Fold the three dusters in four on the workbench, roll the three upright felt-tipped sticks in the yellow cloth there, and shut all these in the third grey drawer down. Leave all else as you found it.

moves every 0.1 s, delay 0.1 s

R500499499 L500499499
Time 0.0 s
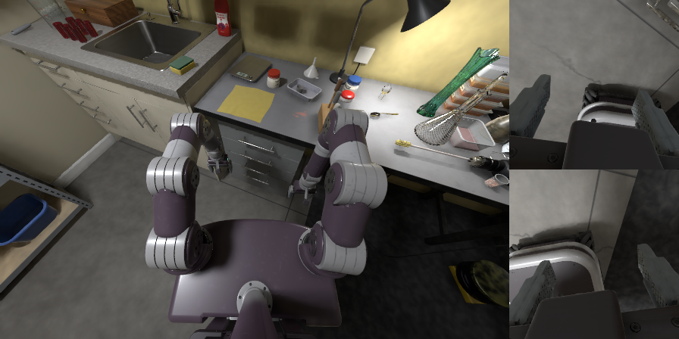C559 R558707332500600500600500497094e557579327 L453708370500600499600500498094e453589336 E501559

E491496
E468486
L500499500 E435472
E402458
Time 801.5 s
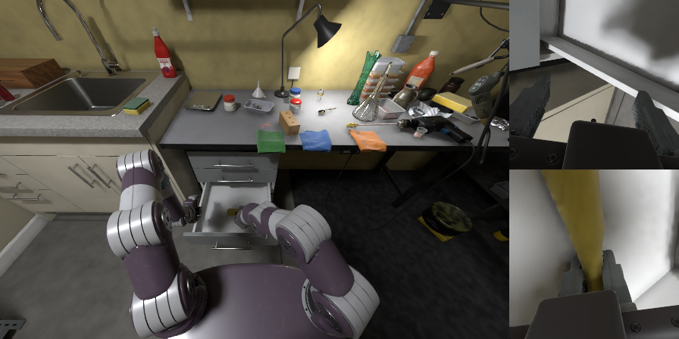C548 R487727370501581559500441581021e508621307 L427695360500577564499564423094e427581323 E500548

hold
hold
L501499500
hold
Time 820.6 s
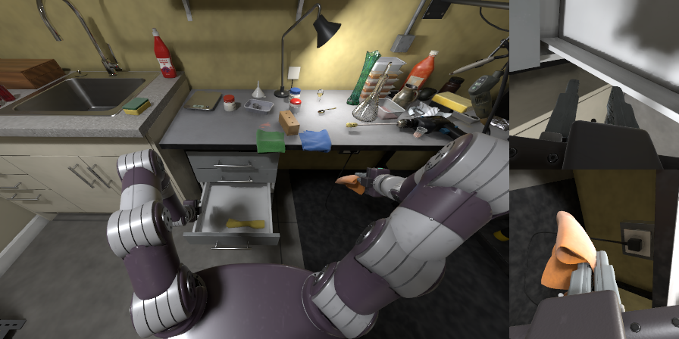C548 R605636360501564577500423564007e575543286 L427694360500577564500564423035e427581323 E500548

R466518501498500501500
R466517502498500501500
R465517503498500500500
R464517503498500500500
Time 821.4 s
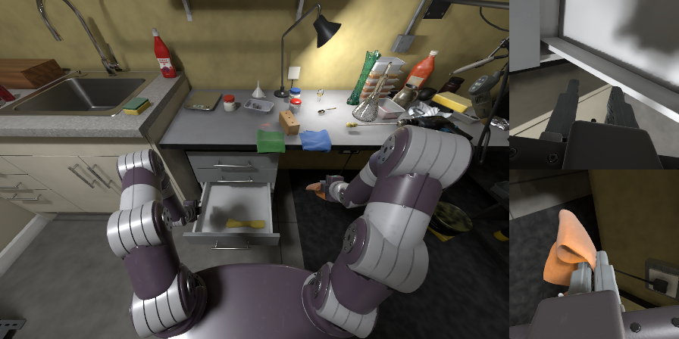C548 R574652363501569573501427569007e564547297 L428694360500577564500564423035e427581323 E500548

R465514505499499501500e482509518
R464514504499499501500e479510516
R464513504e476510516
R464512504499500500500e475510515
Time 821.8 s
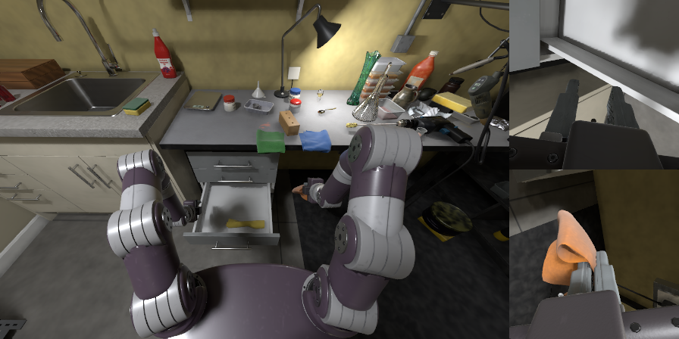C548 R558659366501570571501429570007e556551305 L428695360500577564500564423035e427581323 E500548

R463512505e473510513
R463511506e472511512
R463512505e472511511
R464512505499500501500e472512509
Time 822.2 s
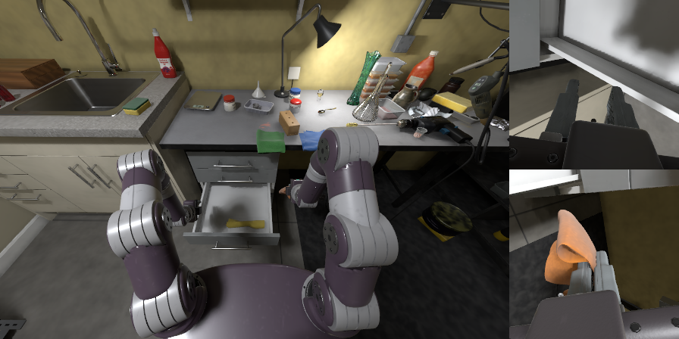C548 R542665369501571571501429571007e544556311 L428695360500577564500564423035e427581323 E500548

R465513506e473513508
R466514505499499500500e473515508
R466516505499499500500e474515508
R467517505e474517507
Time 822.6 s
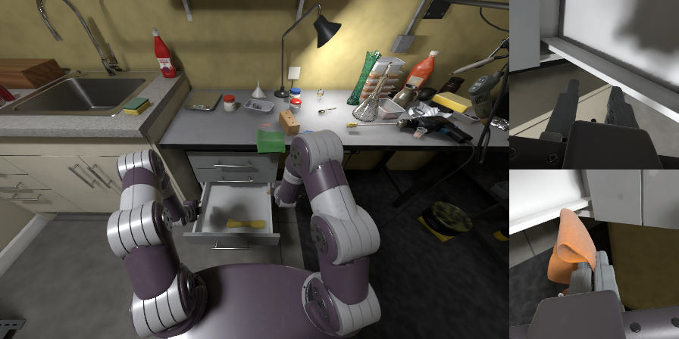C548 R527671371501572569500431572007e532561315 L428695360500577564500564423035e427581323 E500548

R468518506499500501500e475519507
R468519506
R469521505499499500500
R472520505499499500500
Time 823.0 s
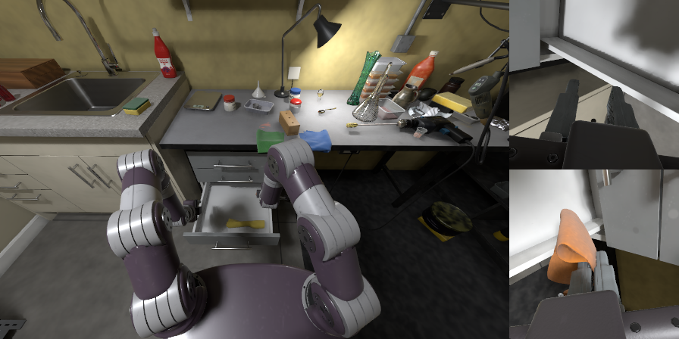C548 R513680374501573568501432573007e520569318 L428695360500577564500564423035e427581323 E500548

R476518505
R482514504499500501500
R487509502
R493504501
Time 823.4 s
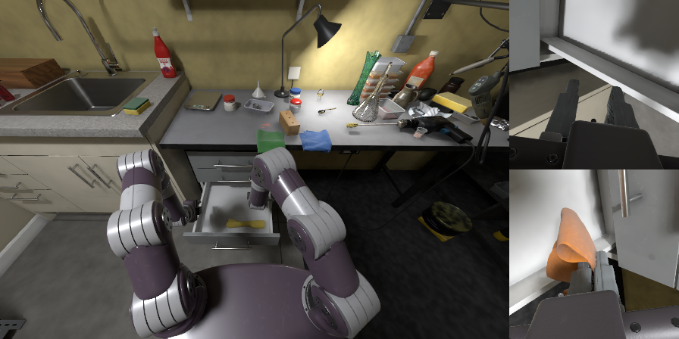C548 R503688377501574567501433574007e512578320 L428695360501577564500564423035e427581323 E500548

hold
hold
hold
hold
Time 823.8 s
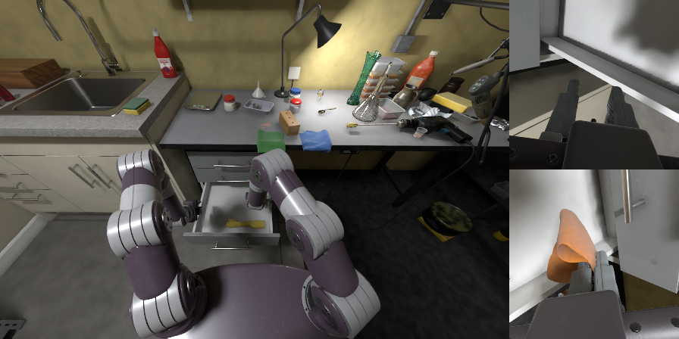C548 R502688377500574567501433574007e511579320 L428695360501577564500564423035e427581323 E500548

hold
R502499500
hold
hold
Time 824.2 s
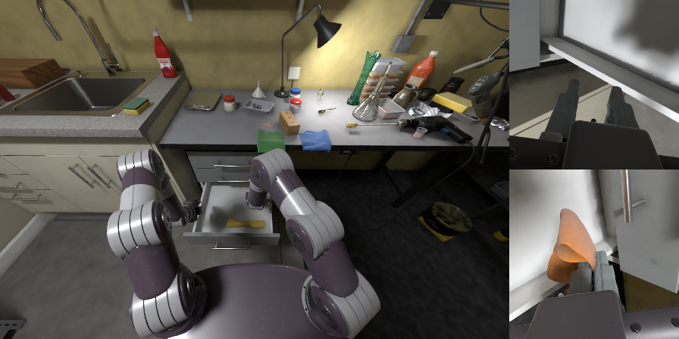C548 R502688377500574567501433574007e511579320 L428695360501577564500564423035e427581323 E500548

hold
hold
hold
hold
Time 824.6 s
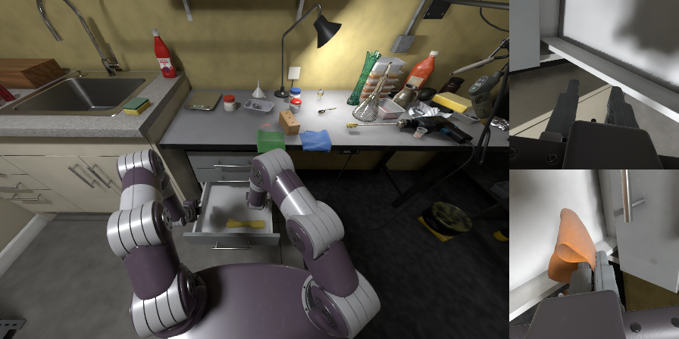C548 R502688377500574567501433574007e511579320 L428695360501577564500564423035e427581323 E500548

hold
hold
R500501501501500500500 L502495500501502500503
R500503504502500500500 L504491500501503500507
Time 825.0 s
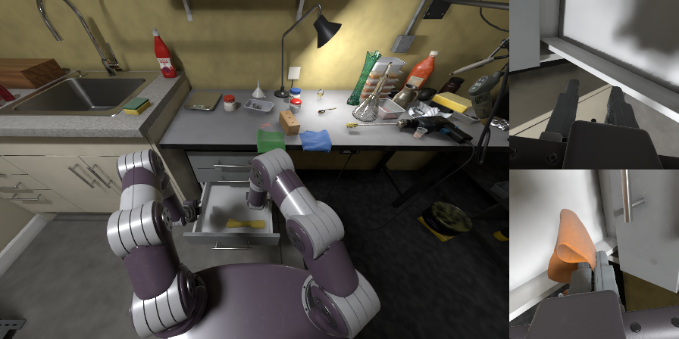C548 R502688377500574567501433574007e511579320 L428694360501577564499564423035e427581323 E500548

R499505507504500500500 L507487499501504500500
R498507508505500500500 L509484499502505500504
R497508509506500500500 L510481500502507500500
R498508510506500500500 L511479500502508500504
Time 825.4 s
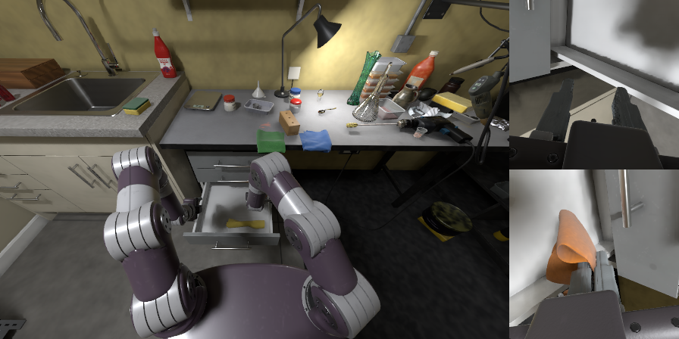C548 R501691381501570571501429570007e510583322 L431689360505575566494566425046e428577321 E500548

R499508511506499500500 L511479500502507500500
R499508510506500500500 L512479500502508499503
R500507510506500500500 L512478500502508499500
R500506510506500500500 L511478499502508500500
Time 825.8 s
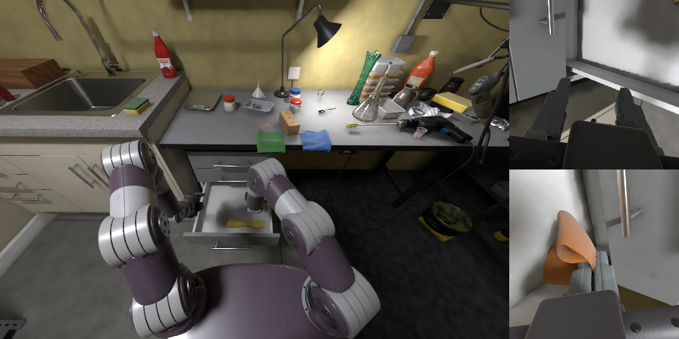C548 R501696385501563577500423563007e509591324 L436680360513573567486568428053e429569317 E500548

R501506509506500501500 L511479499502508500500
R501506509506500501500 L511479500501509499504
R500505508505500500500 L511480500501508499500
R500504507504500500500 L509482499501507499500
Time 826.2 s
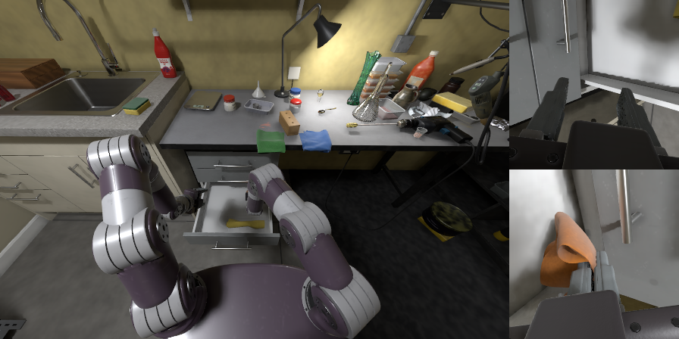C548 R501699390501557582501418557007e508598325 L440670360522572566477570432057e431562312 E500548

R500503506504500500500 L507486499501506499500
R501502504 L506490499501504500500
L503494500501502500500
hold
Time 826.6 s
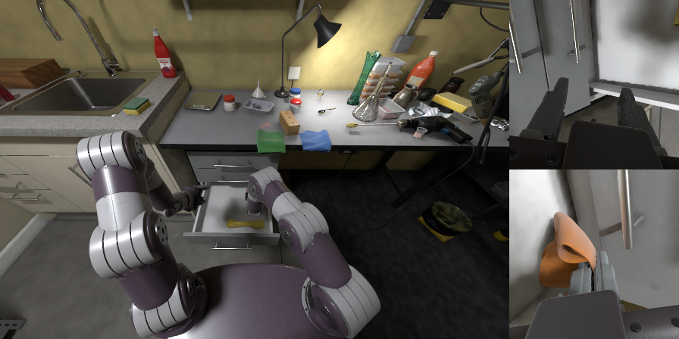C548 R501700392501553585501415553007e508603326 L443665360527571565473571435057e432557308 E500548

hold
hold
hold
hold
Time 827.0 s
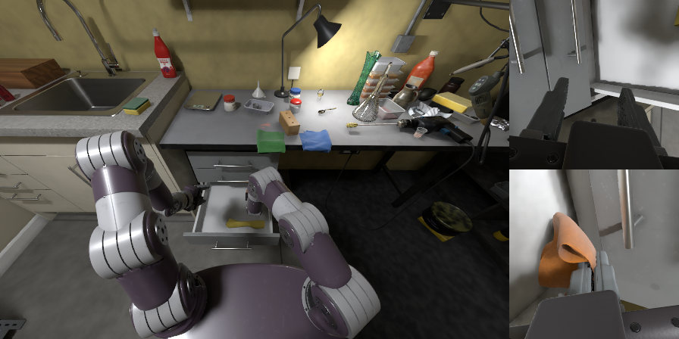C548 R501700392501553585501415553007e508603326 L443665360527571565473571435057e432557308 E500548

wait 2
R500502500
R500507499
R501511497
R501513496499500500500
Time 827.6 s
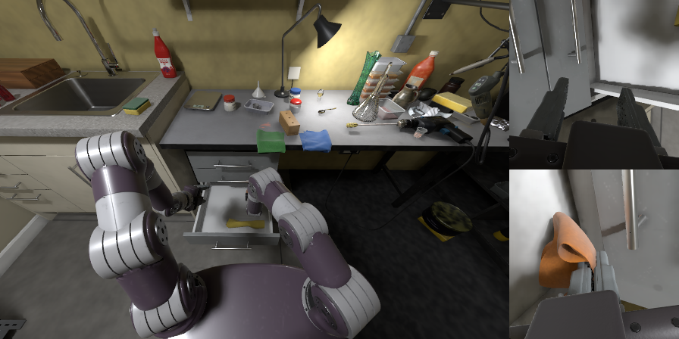C548 R501702392501553585501415553007e508604326 L443665360527571565473571435057e432557308 E500548

R500513492497500500500
R500513488494500500500
R501512484492500500500
R501511481491499500500
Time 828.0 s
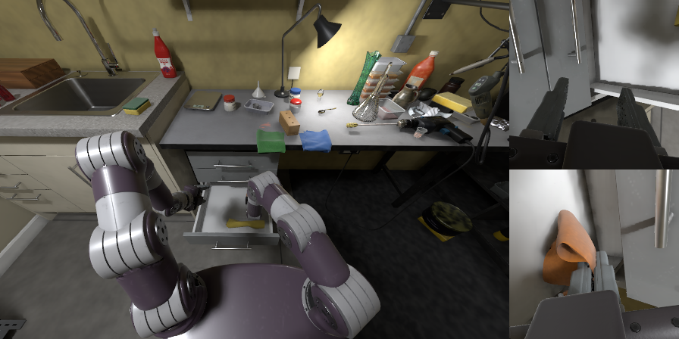C548 R501708389501557582500418557007e507608326 L443665360527571565473571435057e432557308 E500548

R500511480491499500500
R500511482491500501500
R501511483491500500500
R501510483491500500500
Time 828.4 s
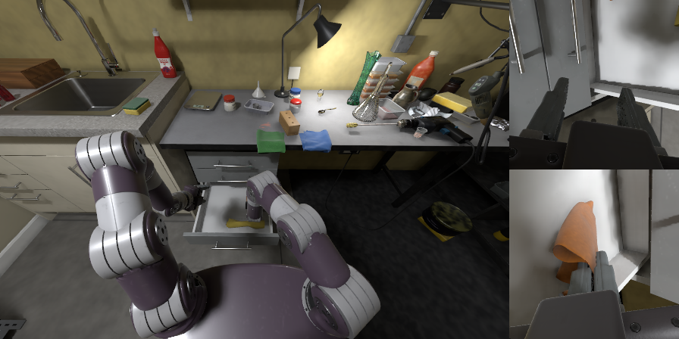C548 R500713381500568574501426568007e507606326 L443665360527571565473571435057e432557308 E500548

R500509485492500500500
R500507487493500500500
R501505489494500500500
R501503492496500500500
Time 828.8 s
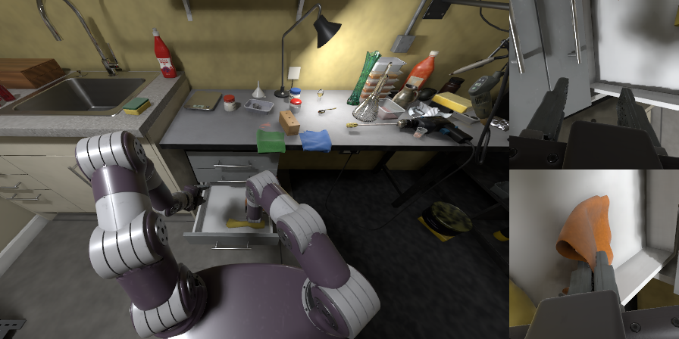C548 R500718375501576565500435576007e506606325 L443665360527571565473571435057e432557308 E500548

R501502496498500500500
hold
R500499500
hold
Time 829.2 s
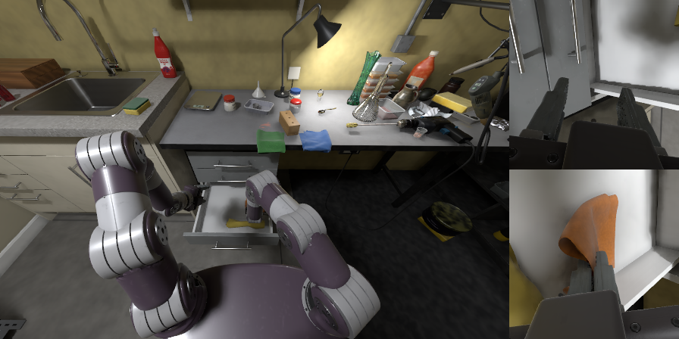C548 R501719373501579562500438579007e506605325 L443665360527571565473571435057e432557308 E500548

hold
R501501498
R501504497499500500500
R500507496498500500500
R500509494498500500500
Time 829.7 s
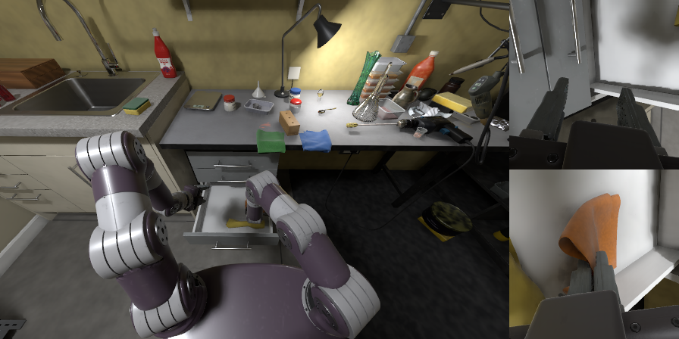C548 R500720372501579561500439579006e506606325 L443665360527571565473571435057e432557308 E500548

R500511493497500501500
R501512493496500501500
R501511493495500500500
R500510494495500500500
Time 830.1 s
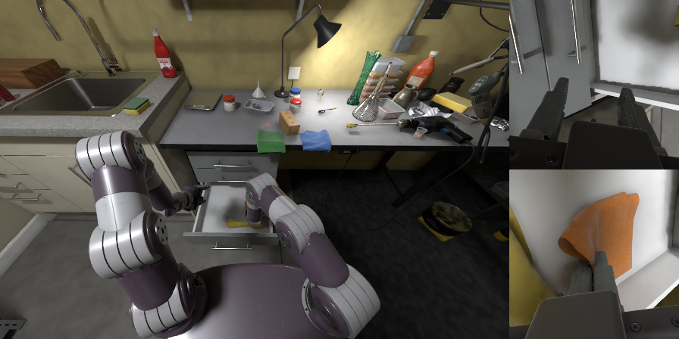C548 R500725370500582558501442582006e506609325 L443665360527571565473571435057e432557308 E500548

R500508495496500500500
R501505496497500500500
R501502498498500500500
hold
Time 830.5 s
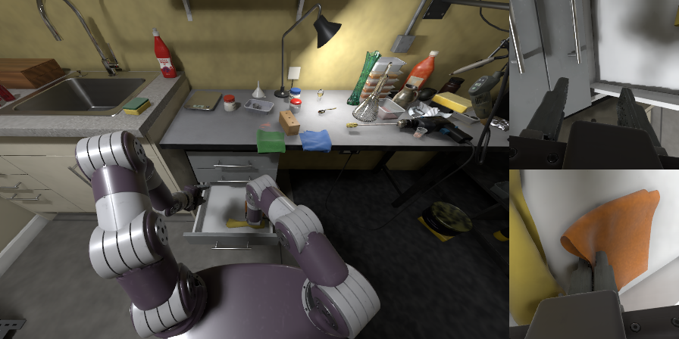C548 R500729367501585552501448585006e506611325 L443665360527571565473571435057e432557308 E500548

R500499500
hold
hold
hold
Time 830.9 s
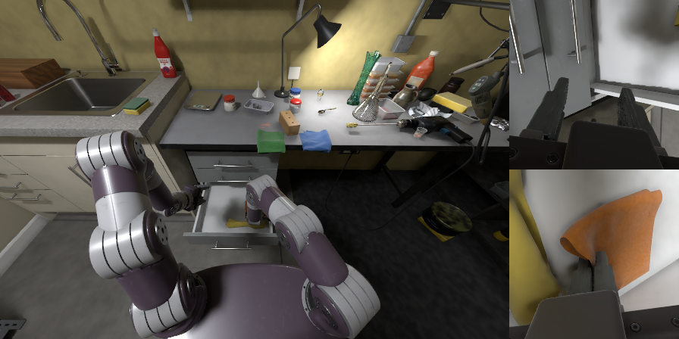C548 R500729367501586552501448586006e506612326 L443665360527571565473571435057e432557308 E500548

hold
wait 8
R500498500500500500510
R500497501500500500522
R501496500
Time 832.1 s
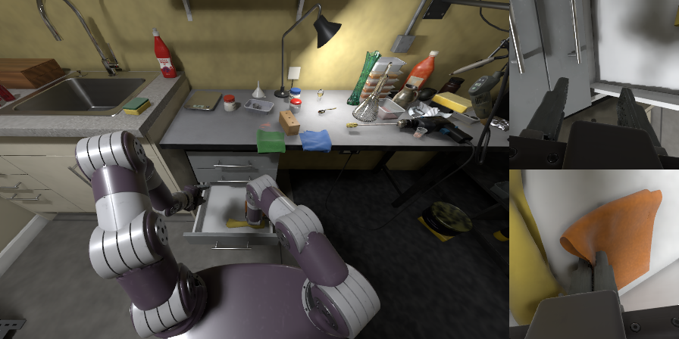C548 R500729368501586552501448586016e506611326 L443665360527571565473571435057e432557308 E500548

R501496499500500500508
R500495498499500500500
R500494497498500501504
R500490493496500501500
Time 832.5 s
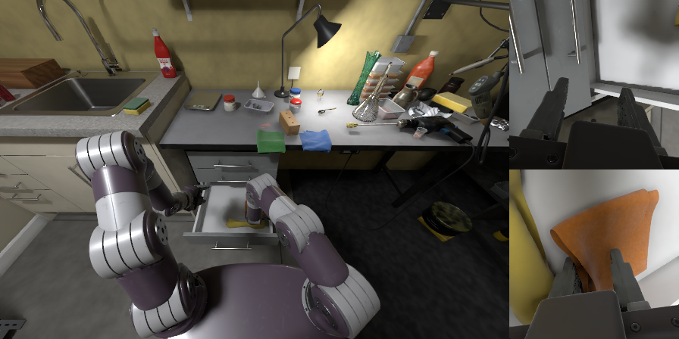C548 R500727367501586551501449586036e506610326 L443665360527571565473571435057e432557308 E500548

R501486490494500500504
R501482489494500500500
R501477490495500500506
R503469493
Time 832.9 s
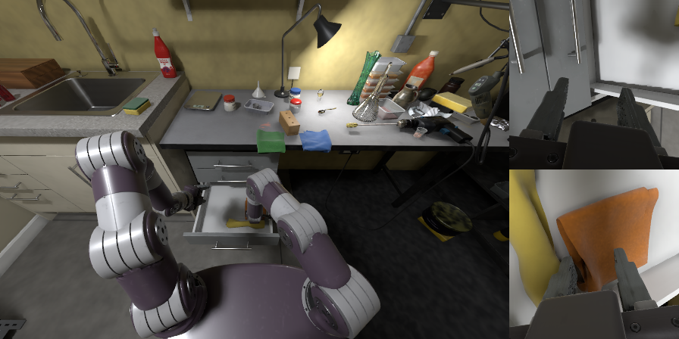C548 R500722364500590545501455590044e507602325 L443665360527571565473571435057e432557308 E500548

R505463496499500500504
R508460499501500500500
R510460500502500500503
R512465501503500499500
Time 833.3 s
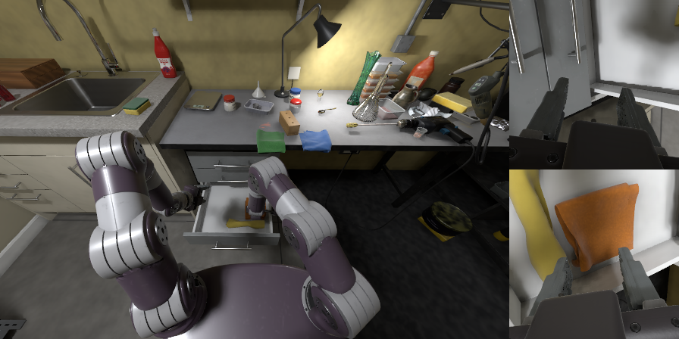C548 R502707362500590543501457590054e510587323 L443665360527571565473571435057e432557308 E500548

R512471501504500499500
R508483501
hold
R501499500
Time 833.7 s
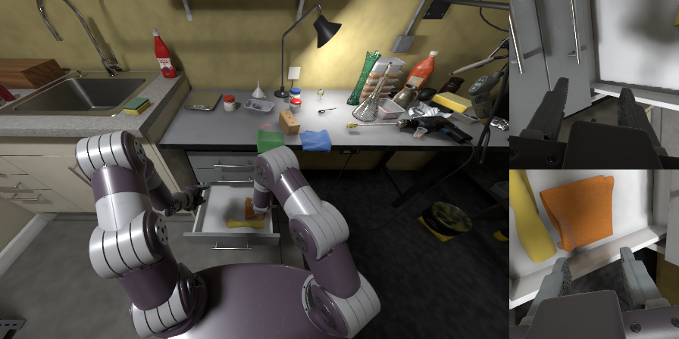C548 R506695362500588547500453588057e513576320 L443665360527571565473571435057e432557308 E500548

hold
R502499499
R505497500
R509494502501500500500
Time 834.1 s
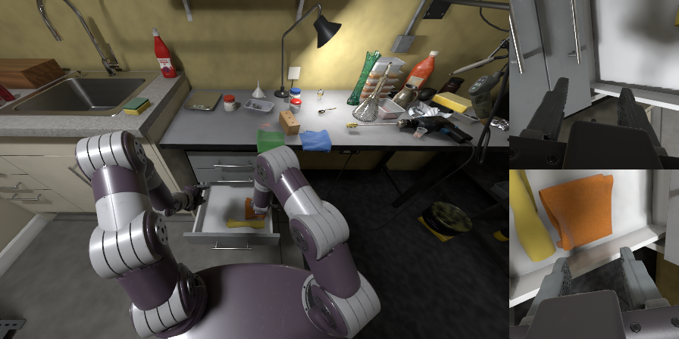C548 R507695362500588547500453588057e514576320 L443665360527571565473571435057e432557308 E500548

R514492503
R518490504502500500500
R522488505
R524487505502501500500
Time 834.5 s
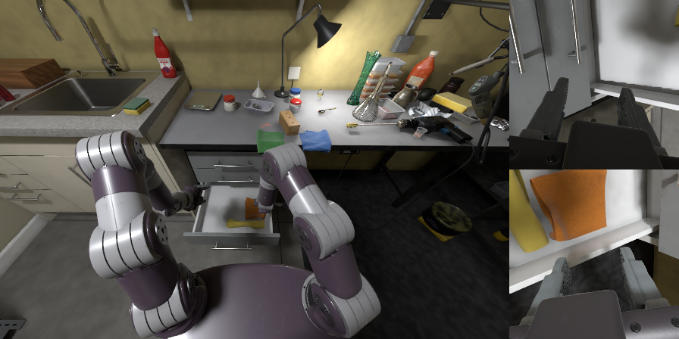C548 R512692364500587548500452587057e518574320 L443665360527571565473571435057e432557308 E500548

R522488505502501500500
R520490504502500500500
R516491504
R511494502501500500500
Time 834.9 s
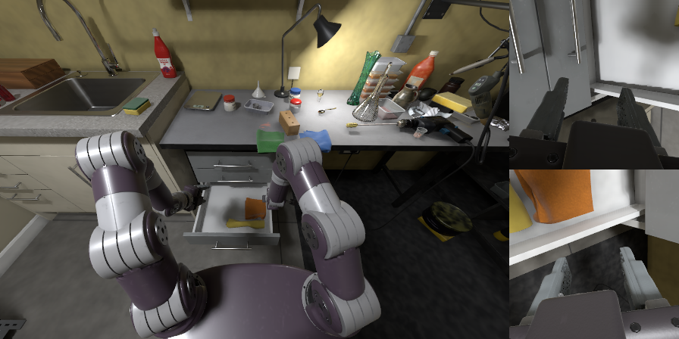C548 R522687366500586551501449586057e526570320 L443665360527571565473571435057e432557308 E500548

R506496501
hold
hold
hold
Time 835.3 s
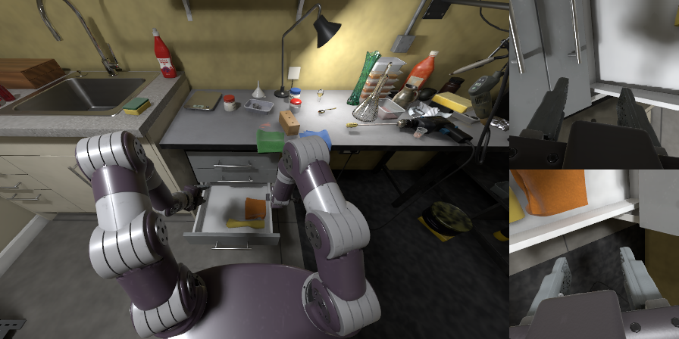C548 R525685367500586551501449586057e529568320 L443665360527571565473571435057e432557308 E500548

hold
R497503502501500500493
R494508505501500500482
R491513508501500500500
R488516510502500500487
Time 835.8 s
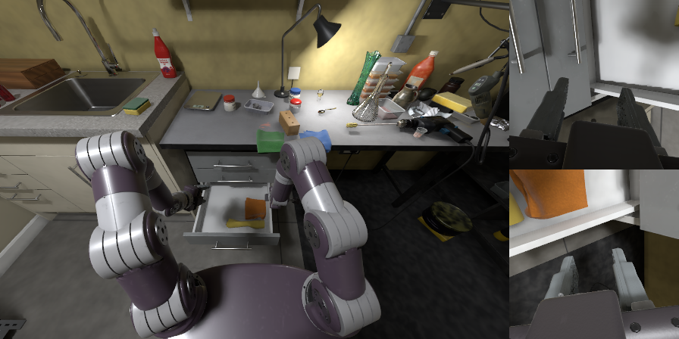C548 R523687368500585552501448585039e527570321 L443665360527571565473571435057e432557308 E500548

R486519512
R485522512502500500490
R486524512502500500500
R487525512502500501493
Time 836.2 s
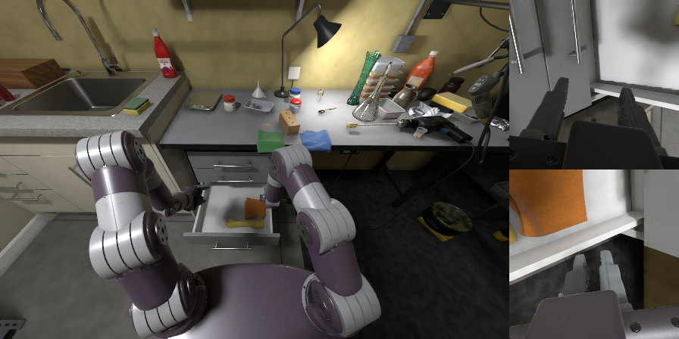C548 R518696373501584554501446584016e522580325 L443665360527571565473571435057e432557308 E500548

R488525511502500501500
R489524510502500500500
R489525510502500500500
R490527510502499501491
